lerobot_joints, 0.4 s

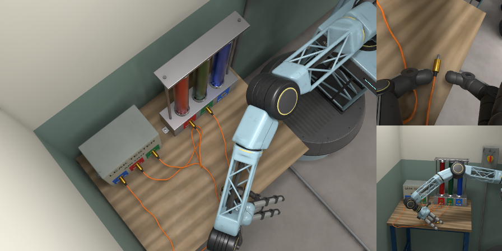R joints 5 78 40 57 145 -106 93, 718 128 34, -70 -23 -67, -43 89 15, 20, tips 0 -23 158, 30 123 159, 0 20 160, -30 125 157. Torso joints 474. Base. Camera 994 124 1448, -19 -22 -96, -75 66 0
{"j1.pos": 5.0, "j2.pos": 77.5, "j3.pos": 40.5, "j4.pos": 57.3, "j5.pos": 145.1, "j6.pos": -105.6, "j7.pos": 92.8, "grip.pos": 13, "thumb_x.pos": 0.0, "thumb_y.pos": -22.7, "thumb_z.pos": 158.1, "index_x.pos": 30.3, "index_y.pos": 122.9, "index_z.pos": 158.7, "middle_x.pos": 0.0, "middle_y.pos": 20.2, "middle_z.pos": 160.2, "ring_x.pos": -30.3, "ring_y.pos": 125.0, "ring_z.pos": 156.8, "t1.pos": 474.3, "forward.pos": 0.0, "left.pos": 0.0, "turn_left.pos": 0.0}

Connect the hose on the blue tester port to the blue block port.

{"j1.pos": 6.1, "j2.pos": 77.0, "j3.pos": 40.7, "j4.pos": 59.1, "j5.pos": 145.8, "j6.pos": -104.1, "j7.pos": 94.0, "grip.pos": 13, "thumb_x.pos": 0.0, "thumb_y.pos": -23.2, "thumb_z.pos": 158.3, "index_x.pos": 30.3, "index_y.pos": 125.3, "index_z.pos": 156.3, "middle_x.pos": 0.0, "middle_y.pos": 19.9, "middle_z.pos": 160.5, "ring_x.pos": -30.3, "ring_y.pos": 124.2, "ring_z.pos": 157.6, "t1.pos": 474.2, "forward.pos": 0.0, "left.pos": 0.0, "turn_left.pos": 0.0}
